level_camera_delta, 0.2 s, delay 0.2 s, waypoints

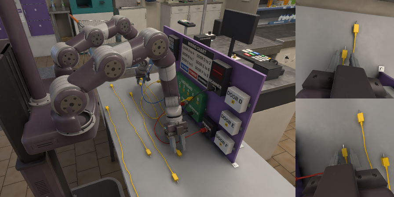R 134 655 591, 14 91 -39, -94 0 -34, 34. L -52 654 1222, -12 91 40, 96 1 27, 34. Base. Camera 1537, 0 55 84, 100 0 0

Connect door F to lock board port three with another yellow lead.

R500511499500497500500 L499511500500499500500 B501500500
